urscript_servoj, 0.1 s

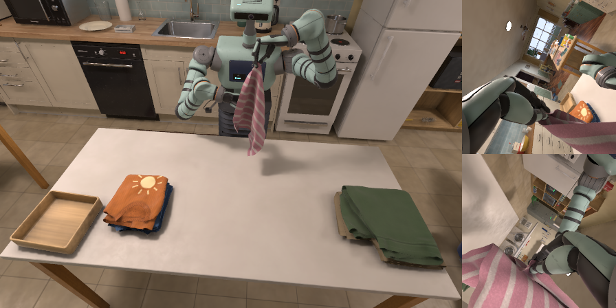R joints 56 23 -10 111 108 -84 -77, 514 13 1069, 68 68 -28, -71 71 1, 0, tips 10 36 105, 19 41 105, 3 41 106. L joints 101 42 -22 78 124 -93 -1, 554 27 1280, 37 -39 -84, -2 91 -42, 0, tips 11 -36 104, 18 -38 104, 3 -37 105. Torso joints 186. Base. Camera 1323 -4 1610, -72 -4 -70, -8 100 2
servoj([0.9757, 0.4000, -0.1772, 1.9328, 1.8861, -1.4612, -1.3448]) # right
rq_move(255) # right
set_thumb([0.010, 0.036, 0.105]) # right
set_index([0.019, 0.041, 0.105]) # right
set_middle([0.003, 0.041, 0.106]) # right
servoj([1.7682, 0.7354, -0.3918, 1.3635, 2.1668, -1.6169, -0.0187]) # left
rq_move(255) # left
set_thumb([0.011, -0.036, 0.104]) # left
set_index([0.018, -0.038, 0.104]) # left
set_middle([0.003, -0.037, 0.105]) # left
set_torso([0.186])
set_base([0.000, 0.000, 0.0000])

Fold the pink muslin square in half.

servoj([0.9925, 0.4113, -0.2113, 1.9826, 1.8246, -1.4456, -1.2184]) # right
set_thumb([0.018, 0.074, 0.084]) # right
set_index([0.014, 0.017, 0.091]) # right
set_middle([0.005, 0.027, 0.098]) # right
servoj([1.7616, 0.7683, -0.4157, 1.4045, 2.1132, -1.5912, 0.0677]) # left
set_thumb([0.018, -0.069, 0.084]) # left
set_index([0.015, -0.017, 0.091]) # left
set_middle([0.005, -0.027, 0.098]) # left
set_base([0.000, 0.000, -0.0002])
